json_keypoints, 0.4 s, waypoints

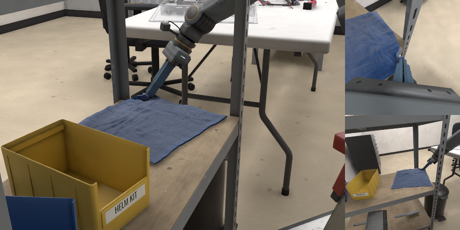R 632 505 587, 11 58 -81, 98 -21 -2, 2. Camera -503 954 1039, 83 -38 -40, -42 -91 -1
{"arm": {"points": [618.6, 435.3, 684.1, 621.1, 507.2, 587.4, 642.5, 502.6, 587.0]}}

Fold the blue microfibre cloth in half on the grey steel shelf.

{"arm": {"points": [621.2, 430.9, 687.0, 624.0, 502.5, 590.2, 643.6, 498.5, 589.9]}}
